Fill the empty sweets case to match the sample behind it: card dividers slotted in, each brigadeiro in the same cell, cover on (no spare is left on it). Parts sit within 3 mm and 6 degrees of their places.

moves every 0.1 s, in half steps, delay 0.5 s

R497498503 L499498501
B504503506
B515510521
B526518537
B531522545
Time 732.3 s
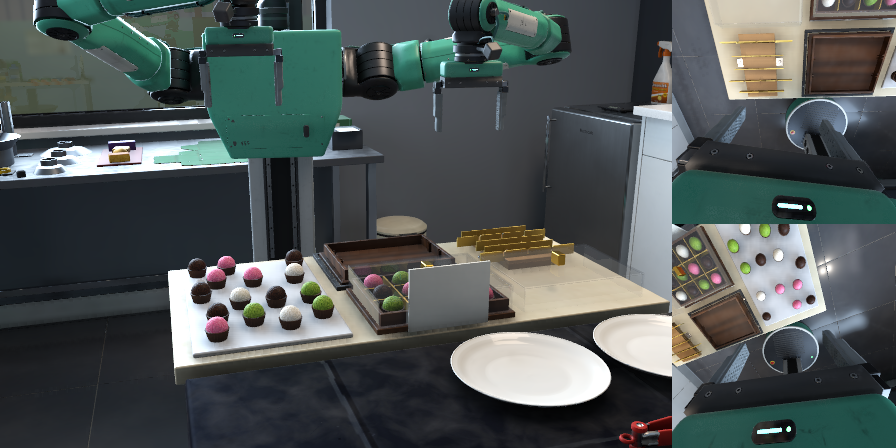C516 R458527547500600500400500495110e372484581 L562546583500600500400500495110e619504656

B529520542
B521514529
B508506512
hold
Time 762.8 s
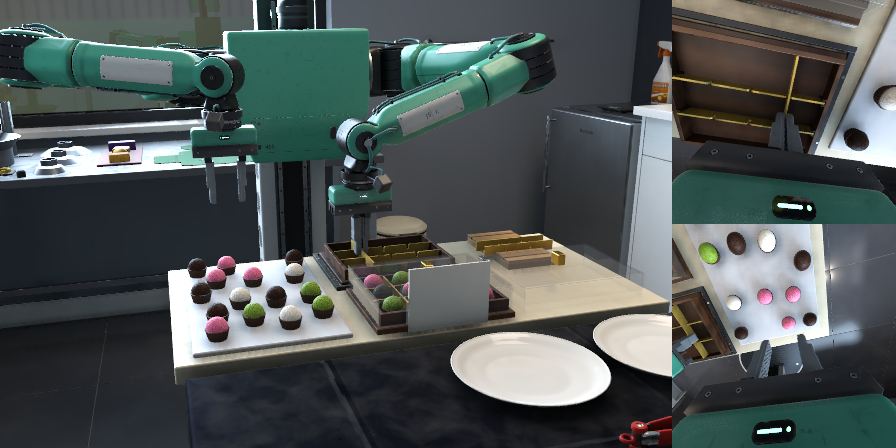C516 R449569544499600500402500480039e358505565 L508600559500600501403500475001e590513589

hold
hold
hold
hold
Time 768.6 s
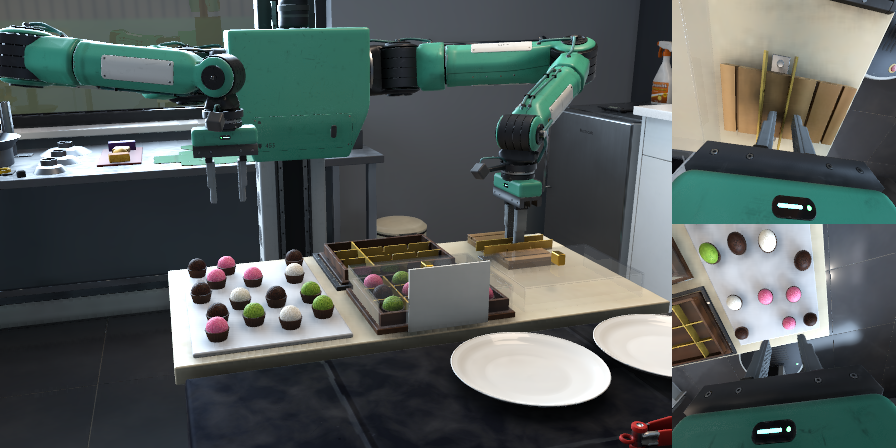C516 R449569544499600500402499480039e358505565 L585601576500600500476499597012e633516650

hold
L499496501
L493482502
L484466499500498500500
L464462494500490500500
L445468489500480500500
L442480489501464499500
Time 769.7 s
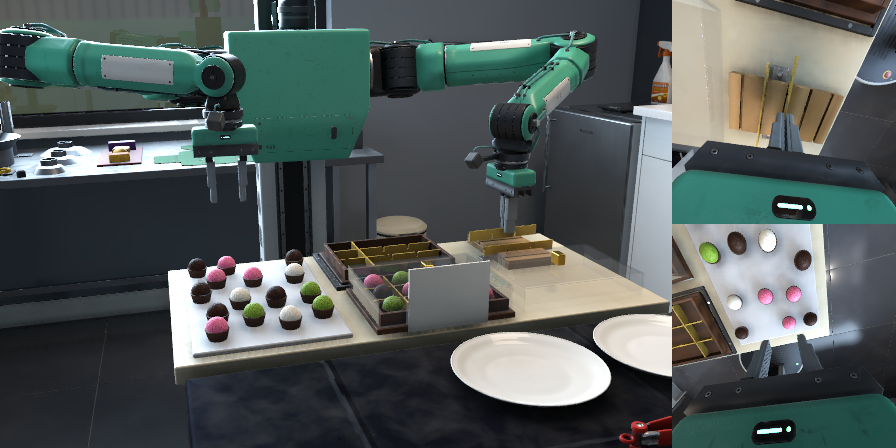C516 R449569544499600500402499480039e358505565 L579595575500600500470500595001e632514649

L413496484501442499500
L415496485503442500500
L415496485503440500500
L415496485501440499500
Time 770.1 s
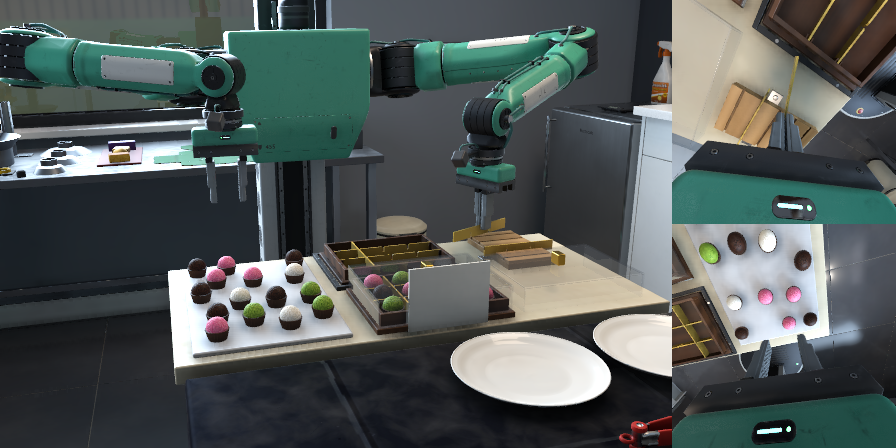C516 R449569544499600500402499480039e358505565 L566593573500600502436498577001e629511637

L418496488503440500500e447496433
L430496489503440500500e456498447
L443498490501442499500e461500457
L448500494500454500500e464502463
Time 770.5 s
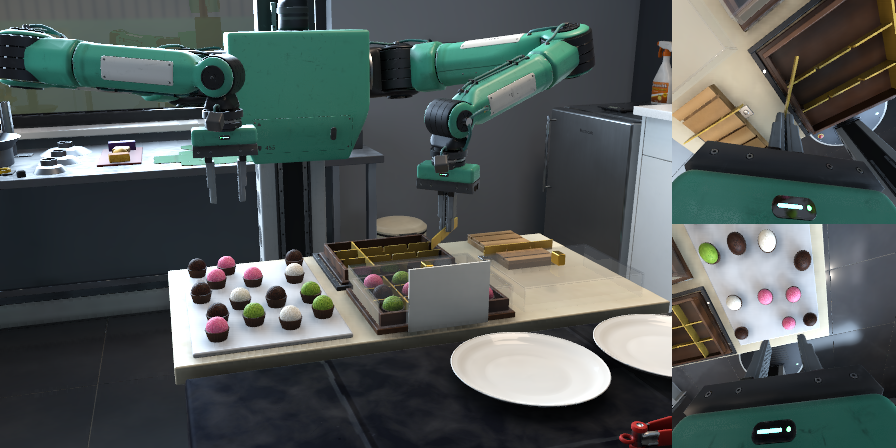C516 R449569544499600500402499480039e358506565 L548592569500600505409498541001e620509621

L449500493500466500500e462500464
L457504493500482500500
L469506495500494500500
L484502499
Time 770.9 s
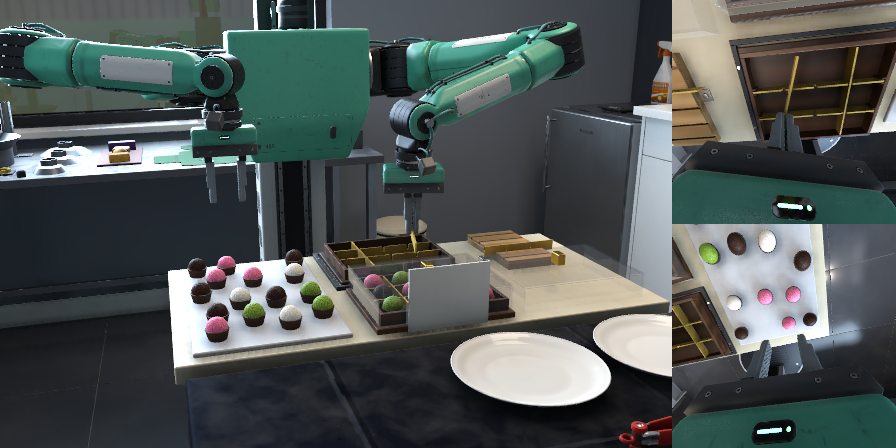C516 R449569544499600500402500480039e358505565 L531592565499600507400500497001e610508606

hold
hold
hold
hold
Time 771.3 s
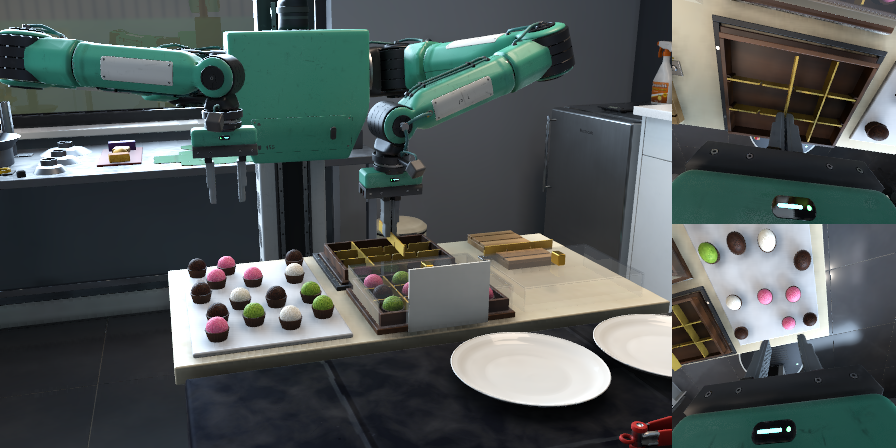C516 R449569544499600500402500480039e358505565 L521593563499600507403500476001e602508599

hold
hold
hold
L501498501
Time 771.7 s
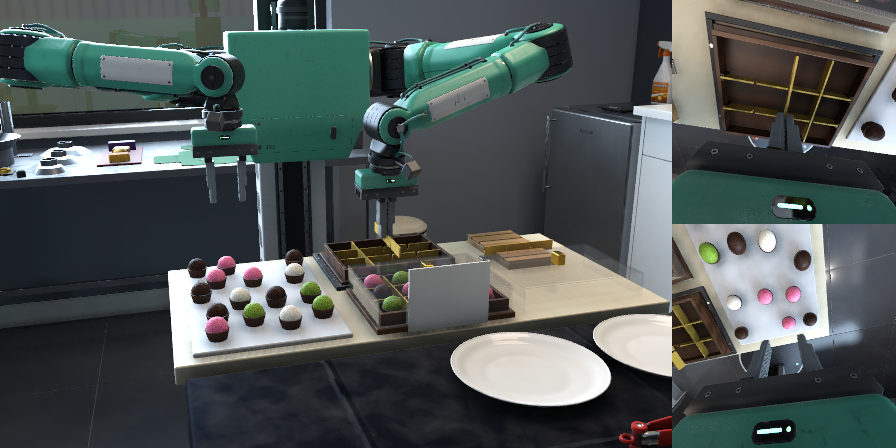C516 R449569544499600500402500480039e358505565 L520593563498600507403500475001e600509597

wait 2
L501500501
L501504501
L500508500
L500510500
L499510501
L500508500
L501506499
L501506499497500500500
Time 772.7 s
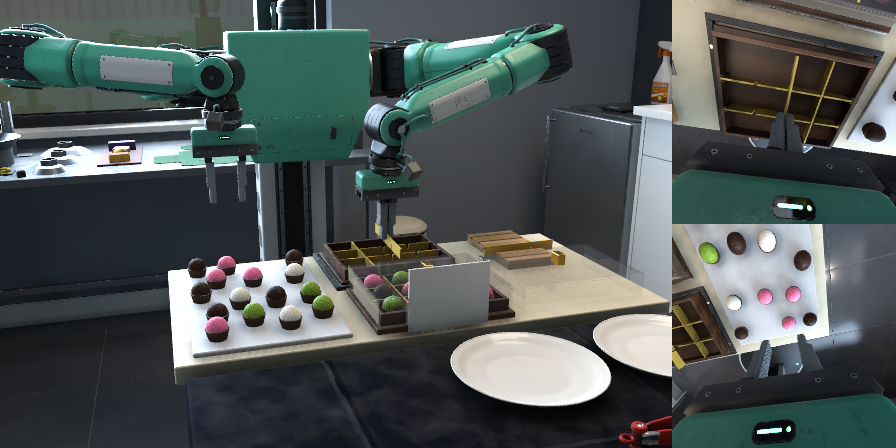C516 R449569544499600500402500480039e358505565 L520594563498600507403500475001e601509597

L501506501493500499500
L500508503491500497500
L500508503493500499500
L500510503
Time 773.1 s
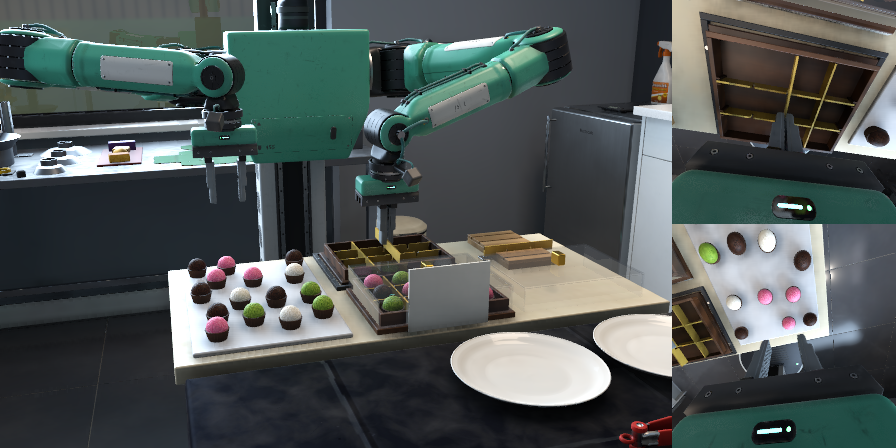C516 R449569544499600500402500480039e358505565 L520596562498600507403500475001e600511597

L500510503497500500500
L500510503
L500510503
L501508501
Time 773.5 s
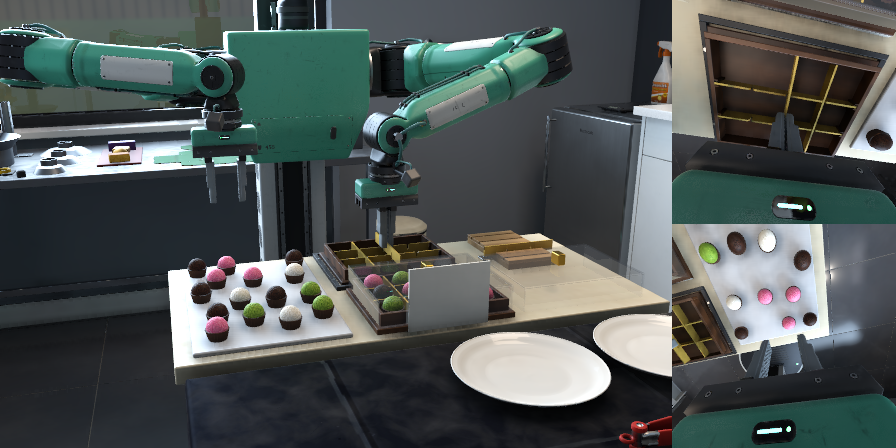C516 R449569544499600500402500480039e358505565 L520598562499600503403500475001e600511597

L501508501
L501506501
L501498501
hold
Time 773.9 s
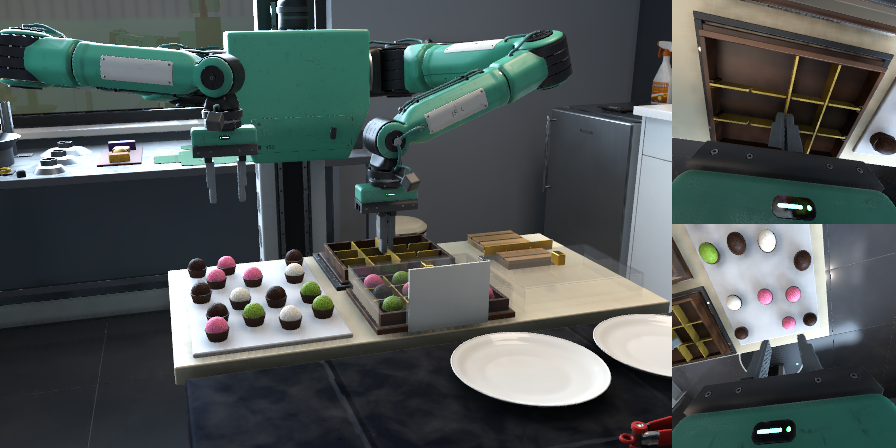C516 R449569544499600500402500480039e358505565 L520600563499600501403500475001e600512597

hold
hold
hold
hold
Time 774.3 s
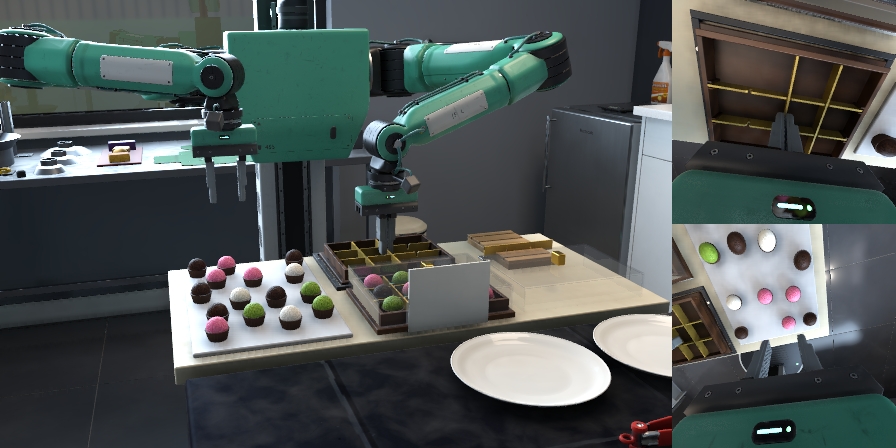C516 R449569544499600500402500480039e358505565 L520601563499600501403500475001e600513597

L500498503500500500523
hold
L501498501499500499500
hold
L499500501500500500500
hold
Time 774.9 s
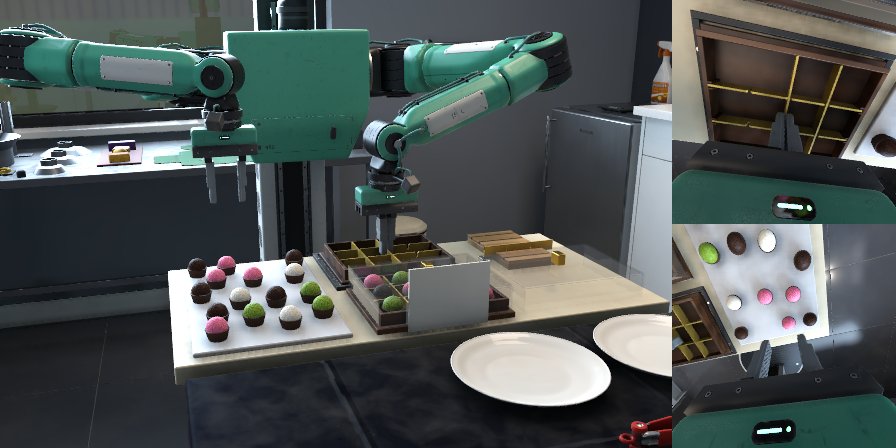C516 R449569544499600500402500480039e358505565 L520601563499600501403500475001e600513597

L500498503
hold
L501494501
L504480501
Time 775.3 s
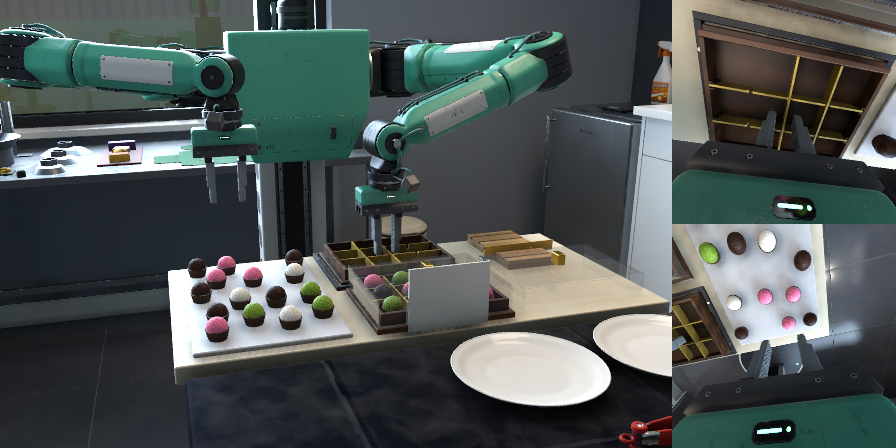C516 R449569544499600500402500480039e358505565 L520601563500600500403500475024e600513597

L511464503
L534458505500506500500
L557464507500516500500
L558476506500536500500e541484541
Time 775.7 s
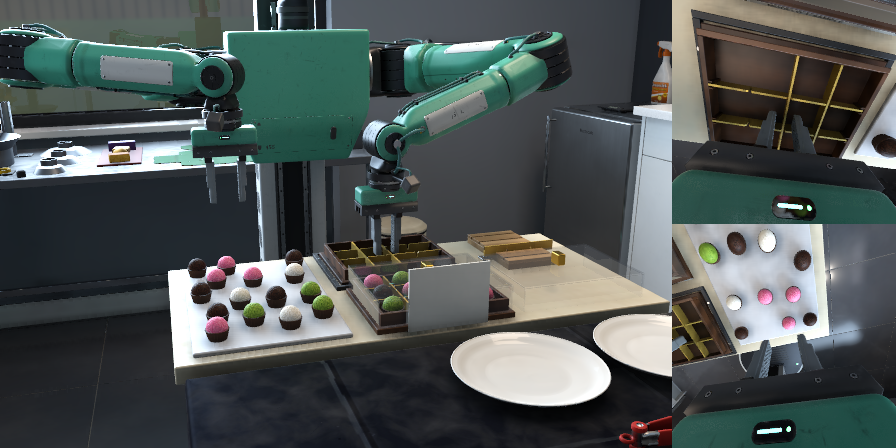C516 R449569544499600500402500480039e358505565 L520601563500600500403500475024e600513596

L552488506500552500500
L561496506500558500500
L577498507500560500500
L585498509499560499500
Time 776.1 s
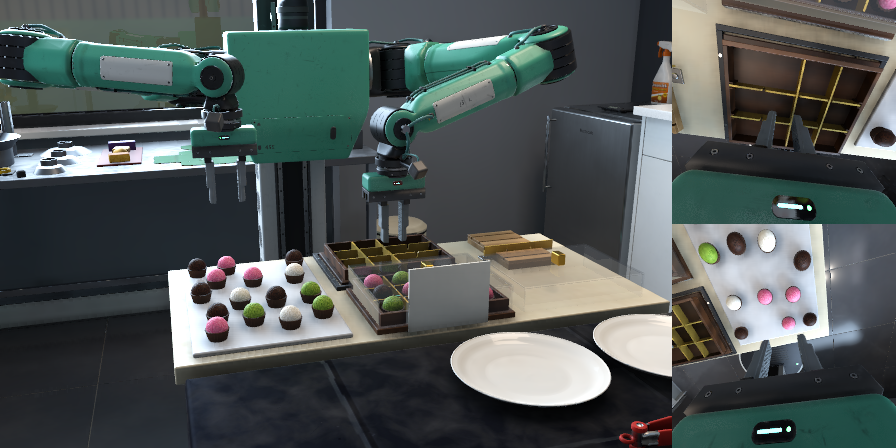C516 R449569544500600501402500480039e358505565 L525594563500600500402500479024e604510600

L588500509500560497500e543502560
L589500508501560499500e538498561
L588500506500560500500
L588500506500560500500
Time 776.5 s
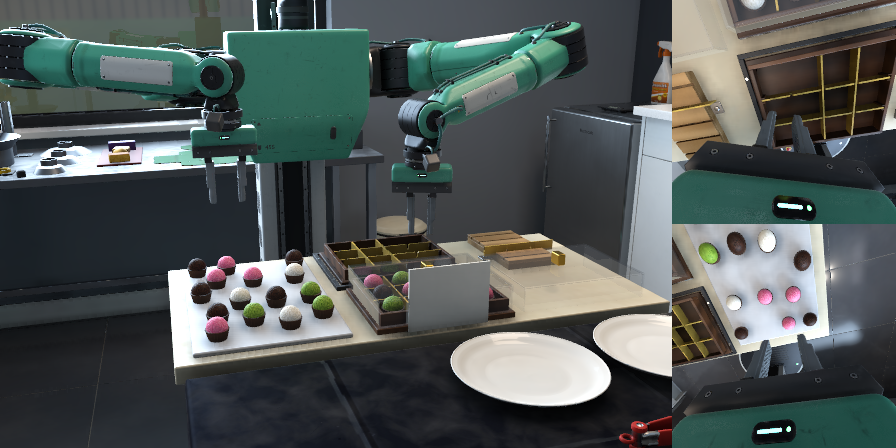C516 R449569544500600501402500480039e358505565 L539592564499600500402499518024e613508610

L585500509500560497500
L572500508500562497500
L558500506500560500500e515500536
L552502506500548500500
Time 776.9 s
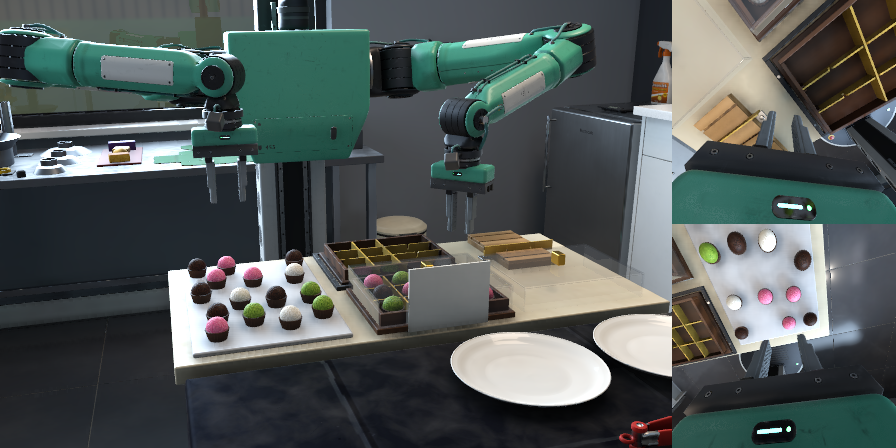C516 R449569544499600501402500480039e358505565 L558592566499600500420499560024e622509625

L551502504499534499500
L543504505499518499500
L530504503500506500500
L517502502
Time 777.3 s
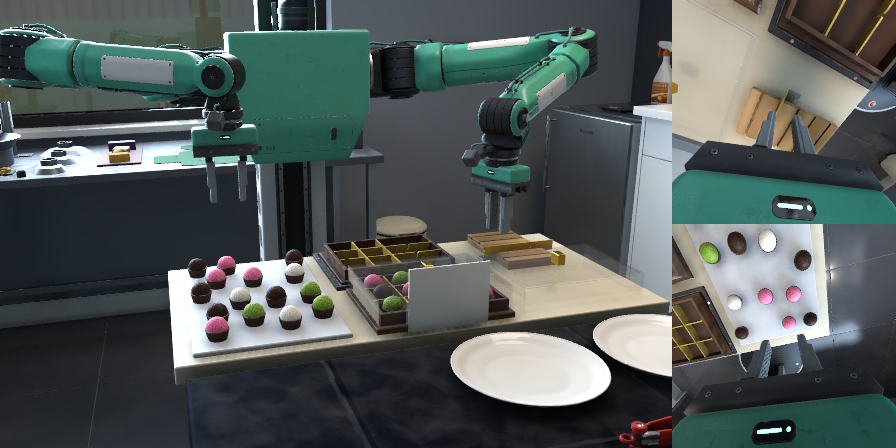C516 R449569544499600500402499480039e358506565 L576592567500600500455500589024e629512638

L504500501
hold
hold
hold
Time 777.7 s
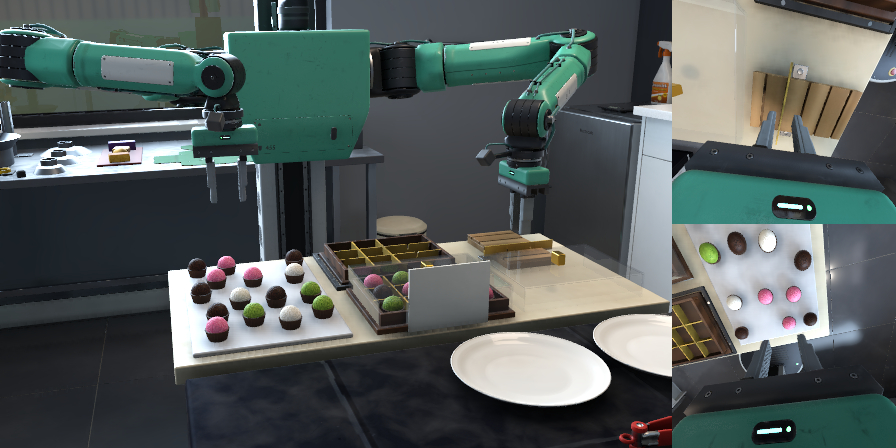C516 R449569544499600500402499480039e358506565 L586593568499600500475500597024e631513645

hold
hold
L496498502
hold
hold
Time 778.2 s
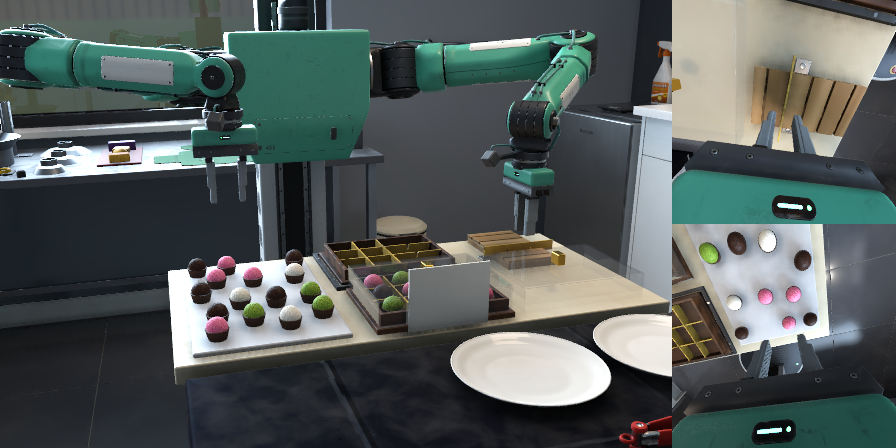C516 R449569544499600500402499480039e358506565 L587594568499600500475500597024e632513646

hold
L499512501
L499526501
L499528501
L499522501
L497514503
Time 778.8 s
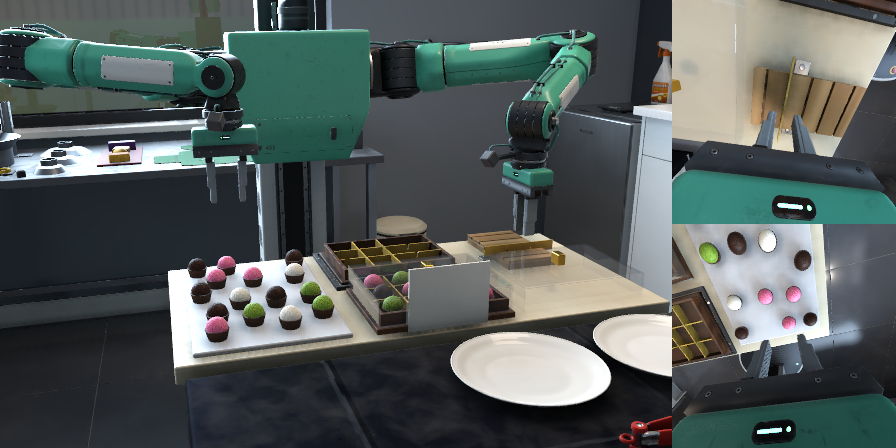C516 R449569544499600500402499480039e358506565 L587594568499600500475500597024e632513646

L499506501500500500476
hold
L499500501
hold
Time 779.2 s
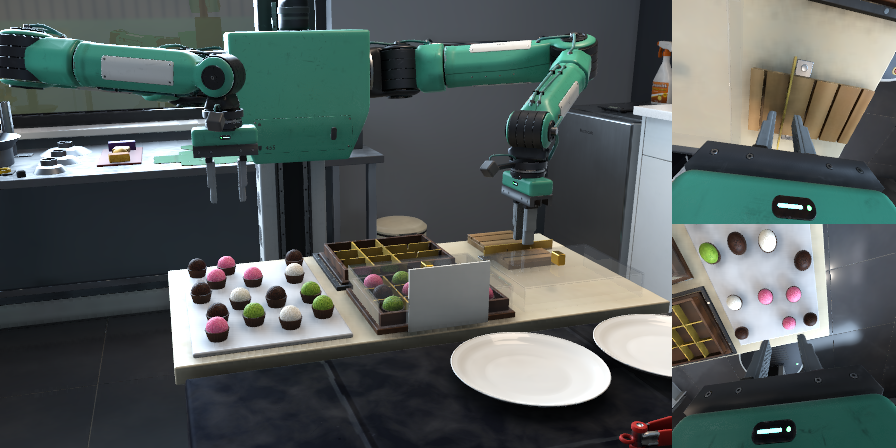C516 R449569544499600500402499480039e358506565 L587598568499600500475500597024e631515645

hold
hold
hold
hold
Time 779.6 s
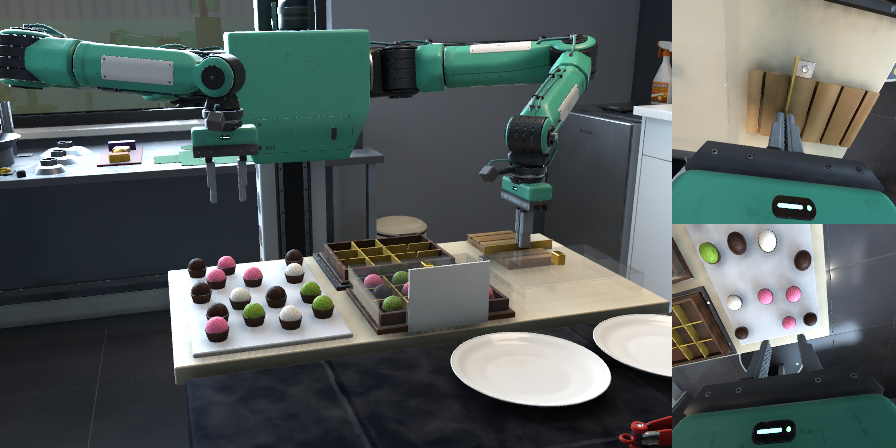C516 R449569544499600500402499480039e358506565 L587601568499600500475499597002e631515644

L499496501
L493482502
L483466500e496484490
L463464501500490500500
L449472501501478499500
L450480500501462499500
L456488500501448499500
L452494501501442499500e483490462
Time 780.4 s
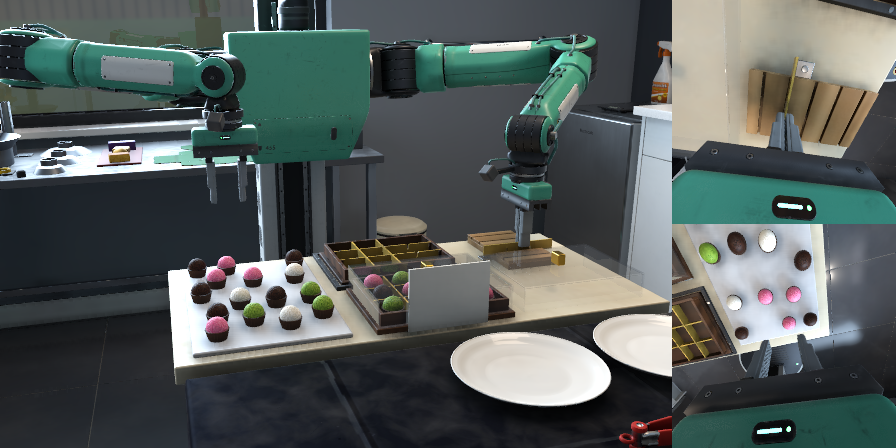C516 R449569544499600501402499480039e358506565 L586600568499600500475499597001e631515644

L442494500504442498500
L432494499504442498500
L429496499501440499500
L428496500501440499500
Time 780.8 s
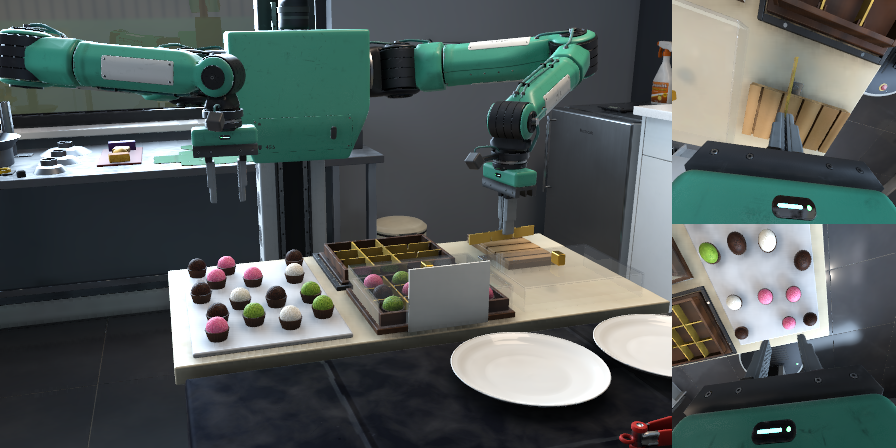C516 R449569544499600500402499480039e358505565 L577594568500600501459499591001e630512640

L426496502503442500500e467492444
L429496502503442500500e468492447
L436496500501440499500e466494451
L445498500501440499500e468494458
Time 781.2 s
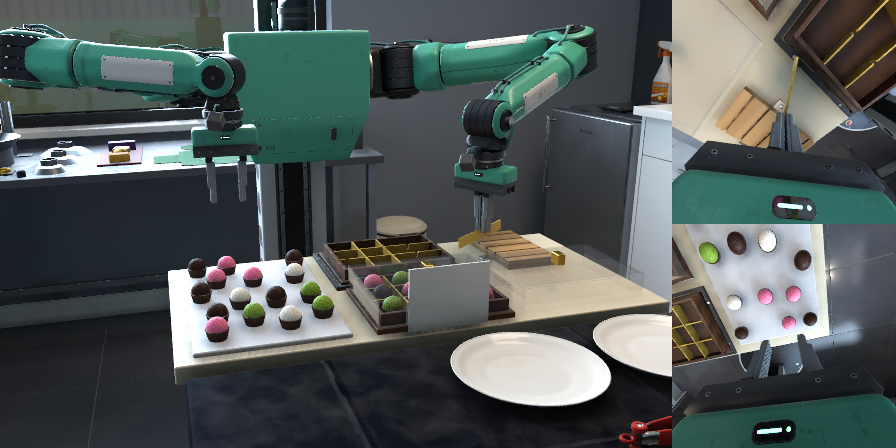C516 R449569544499600500402499480039e358506565 L565593567501600504424498565001e626510630

L453498500503442500500e472498465
L456496500503452500500e475500468
L455498501500466500500
L460504501500482500500
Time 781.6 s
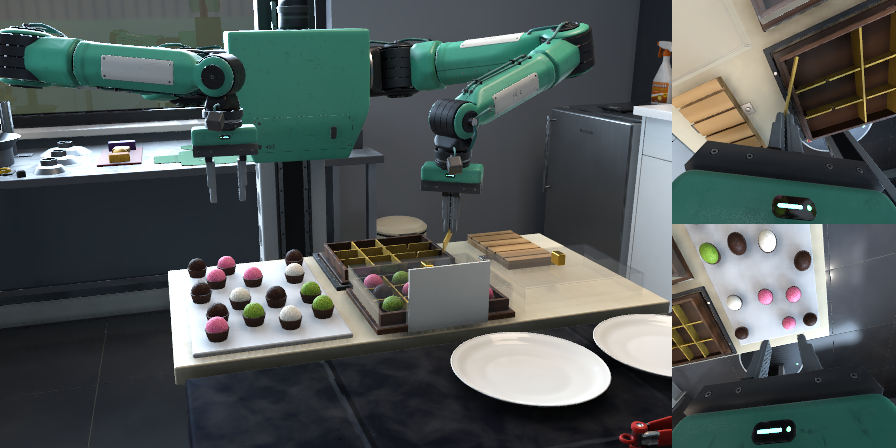C516 R449569544499600500402499480039e358505565 L549592567500600506403499525001e619509619

L469506501
L483504500
hold
L500498503
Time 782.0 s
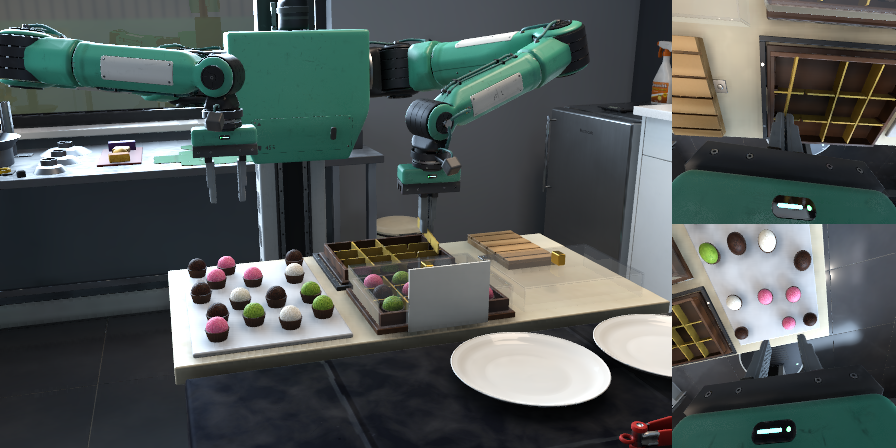C516 R449569544499600500402499480039e358505565 L538592566499600507401500483001e613507611

hold
hold
hold
hold
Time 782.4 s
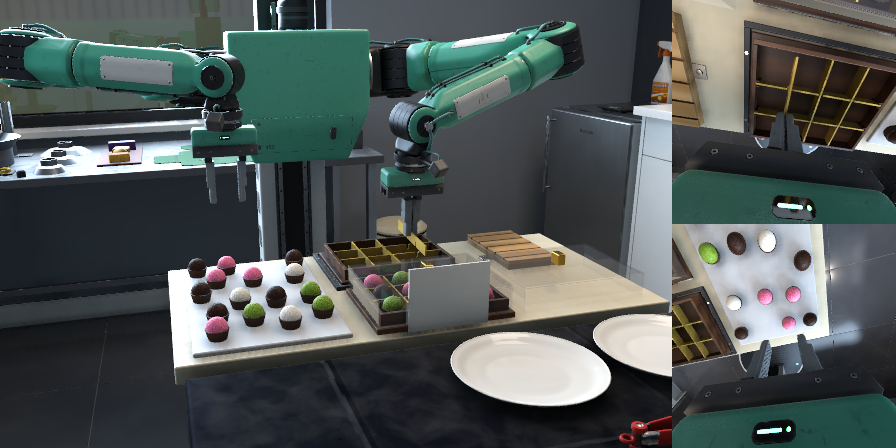C516 R449569544499600500402500480039e358505565 L532593566498600508403500475001e609508606

L501498501
L503498503
hold
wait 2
L500502500
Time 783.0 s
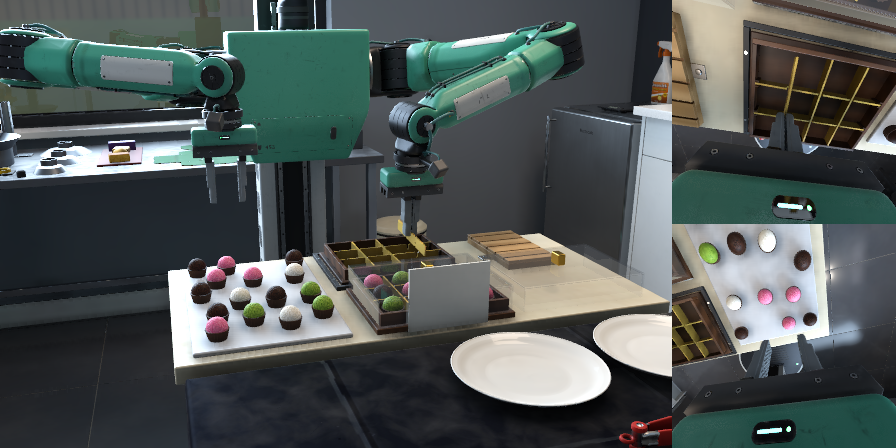C516 R449569544499600500402500480039e358505565 L531593566498600507403500475001e609508606

L500506500
L500508500
L501510501
L501510501499500499500
L501508499
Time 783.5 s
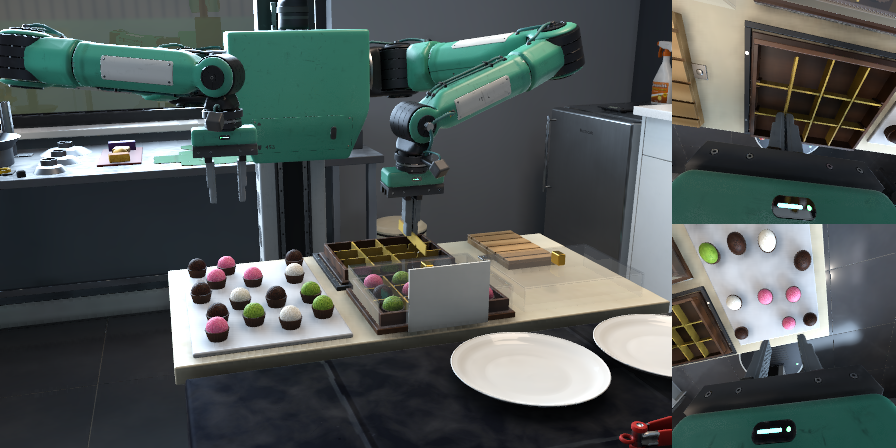C516 R449569544499600500402500480039e358505565 L532593566498600507403500475001e609508606

L500506497497500500500
L500506500494500500500
L500506503493500499500
L500508503494500497500
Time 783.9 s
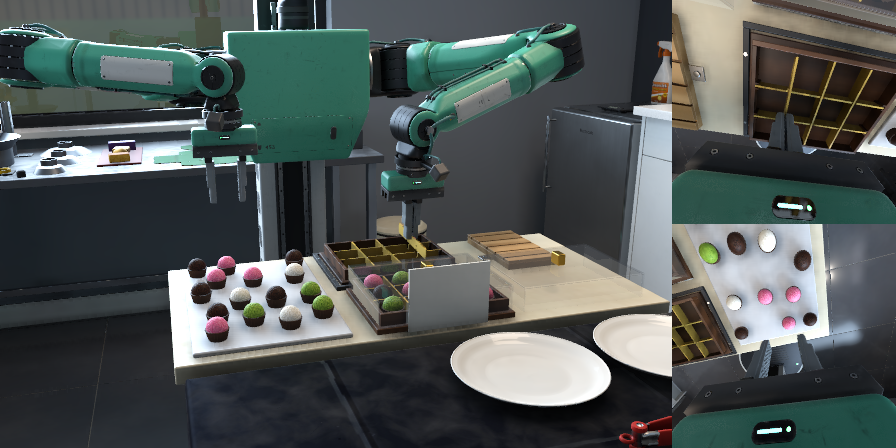C516 R449569544499600500402500480039e358505565 L532595566498600507403500475001e609509606

L500508503494500497500
L499508501
L499508501497500500500
L500510503
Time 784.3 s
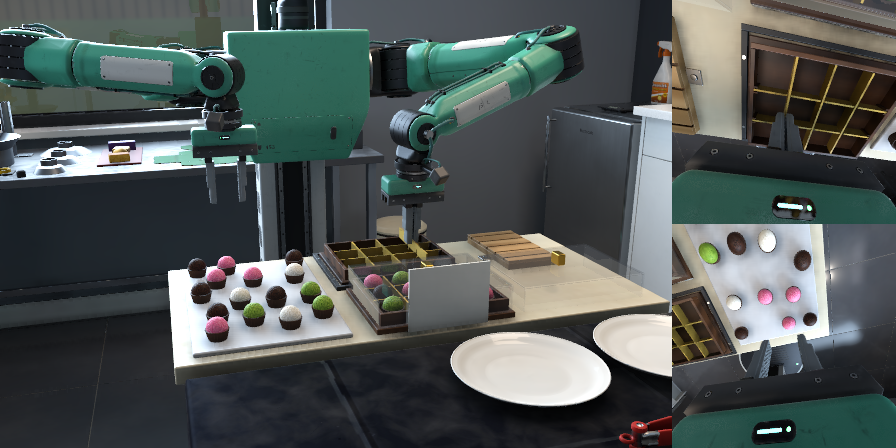C516 R449569544499600500402500480039e358505565 L532597565499600505403500475001e609510606

L500510503
L501510501
L501508501
L501498501
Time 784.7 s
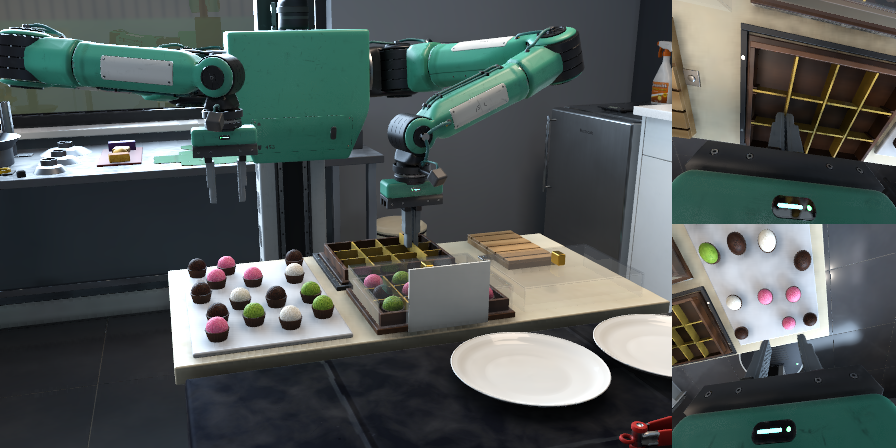C516 R449569544499600500402500480039e358505565 L532599566500600501403501475001e609511605

hold
hold
L500498503
hold
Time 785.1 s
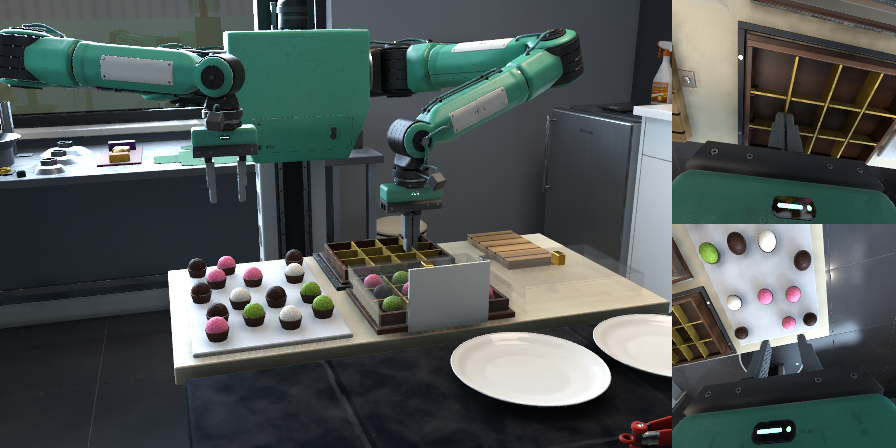C516 R449569544499600500402500480039e358505565 L532601566500600500403500476001e609512605

hold
R514500508 L501498501500500500523
R530504515500502500500
R546522521500512500500
R559542525500524500500
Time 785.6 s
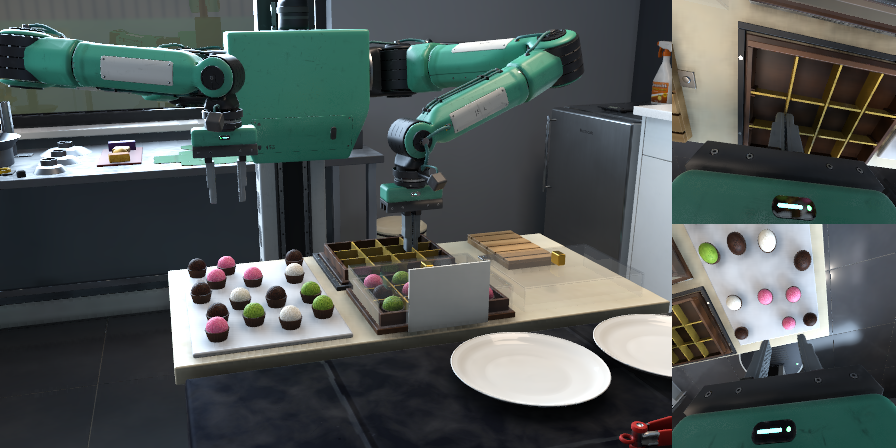C516 R449569544499600501402500480039e358505565 L532601566500600500403500475001e609512605

R566558529499528499500 L499500501
R569562529499526499500e564524464 L499496501
R564560528499524499500e567526467 L503480500
R556554525499520499500e564528473 L514462494500500500516
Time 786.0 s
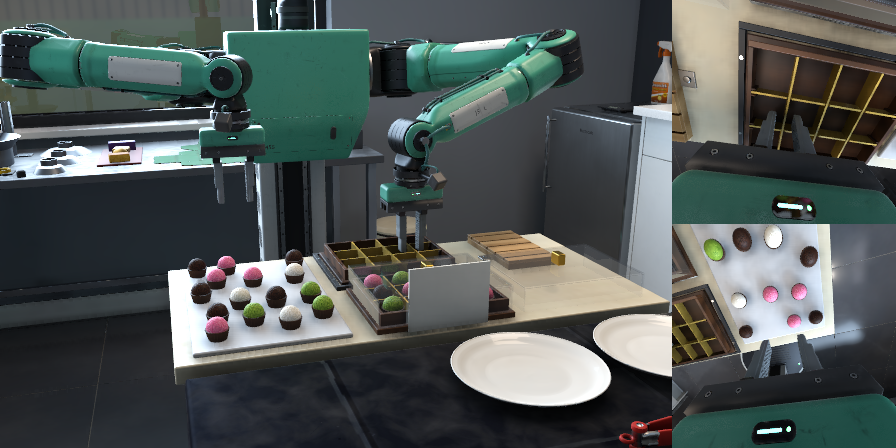C516 R453570546499600500402500482039e361505564 L532601566500600501403500475024e609512605

R539542520500512500500 L536454479
R524528512 L560458463
R511514505 L578470453
L585478448
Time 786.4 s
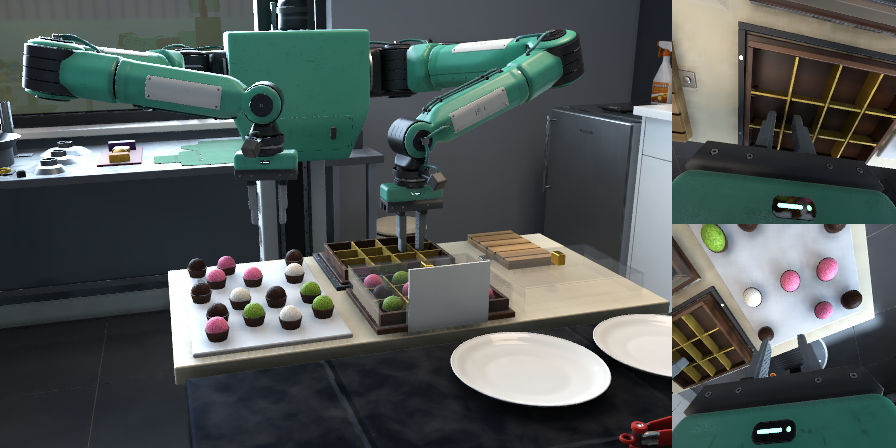C516 R468583552500600500400500502039e374510556 L532600566500600501403500475024e609512605

L586484447
R497498503 L585486446e512500517
L585488448e509496514
L585488448
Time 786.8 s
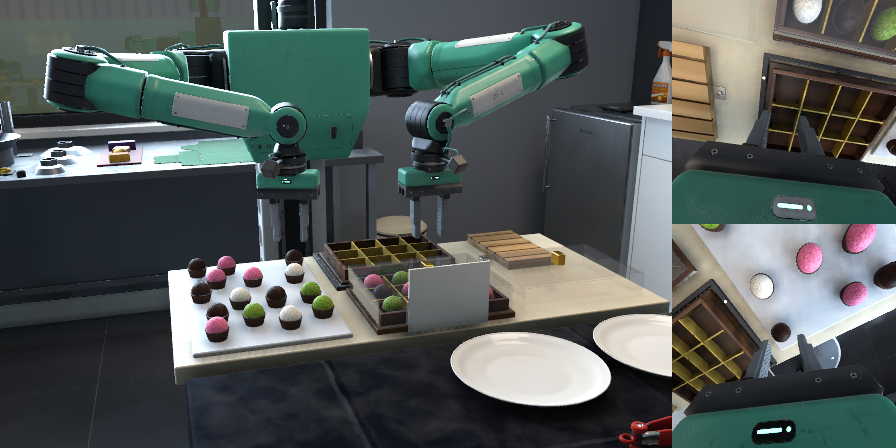C516 R476592556499600500401499510039e385514552 L542592559500600501403500475040e613508610

L584488447
L585488446
L581490450
L572492456e491506486
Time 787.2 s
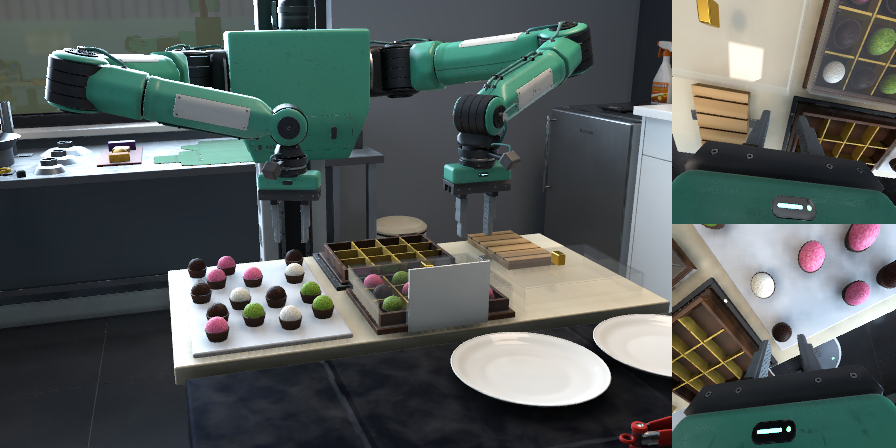C516 R476592556499600500400499510039e385515552 L562589547500600501403500475040e618508617

L553496468e490502485
L532500481
L513500493
hold
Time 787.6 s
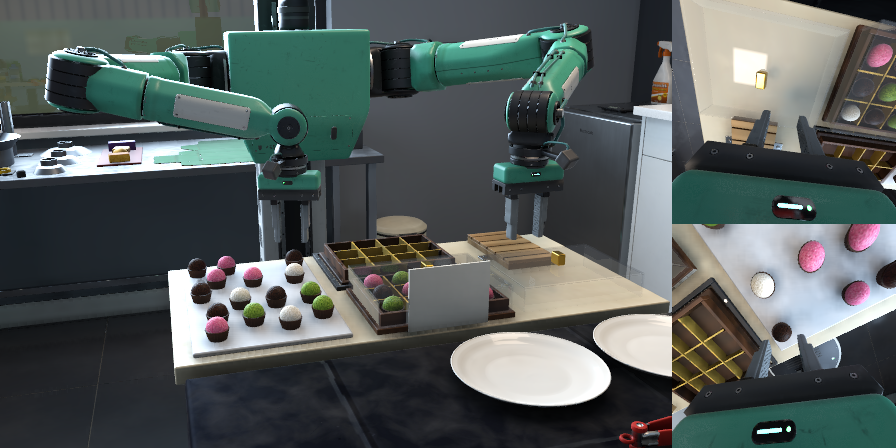C516 R476592556500600500400500510039e385515552 L579587537500600501403500475040e619509618

hold
hold
L499498501
hold
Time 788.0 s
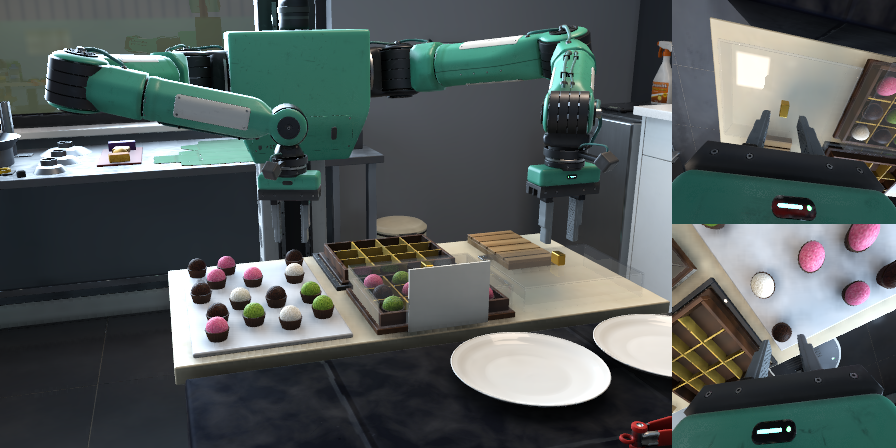C516 R476592556499600500400499510039e385515552 L592586529500600501403500475040e618510616

L496498502
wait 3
R501516499
R504532498
R504534498
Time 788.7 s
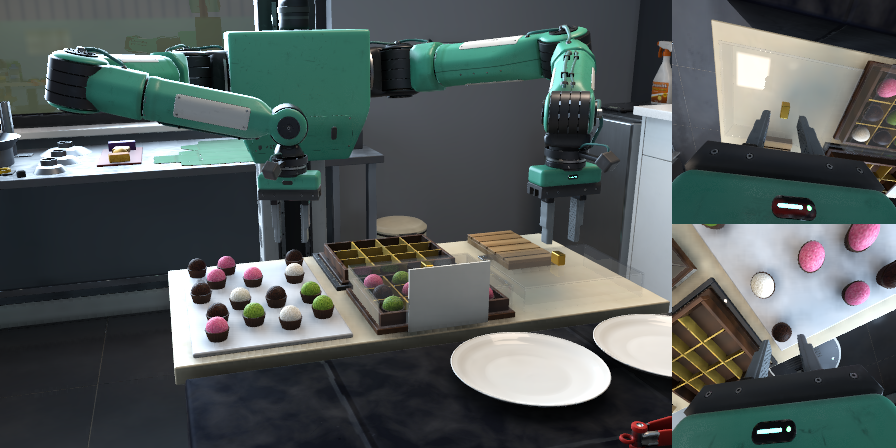C516 R476592556499600500400499510039e385515552 L592586529500600500403500475040e617510616

R500528500500502497500
R499516501
hold
R499500501
